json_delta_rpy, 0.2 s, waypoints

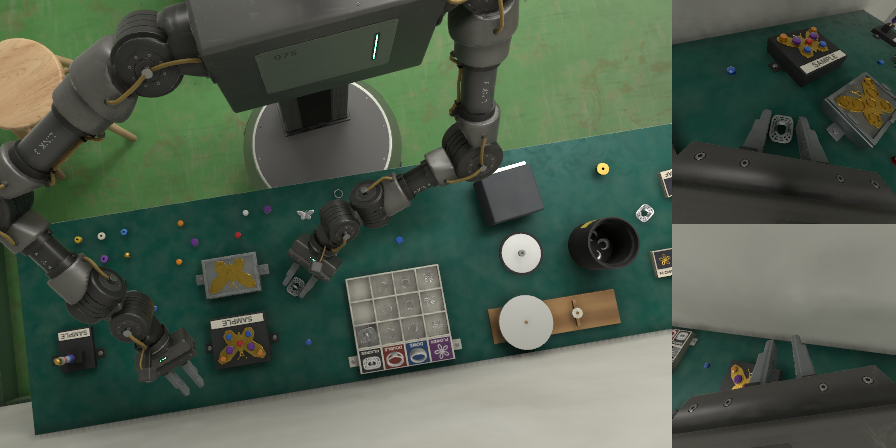R 597 -421 145, 78 21 -59, 26 -97 0, 22. L 454 -170 25, 51 -63 -58, -78 -62 0, 36. Base. Camera 476 -79 1354, -10 3 -99, 26 97 0

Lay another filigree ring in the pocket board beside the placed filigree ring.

{"right": {"position": {"x": 0.1, "y": -0.1, "z": -0.1}}, "left": {"position": {"x": 0.4, "y": -1.0, "z": -3.1}}, "base": {"forward": -0.2, "left": 0.0, "turn_left": 0.0}}
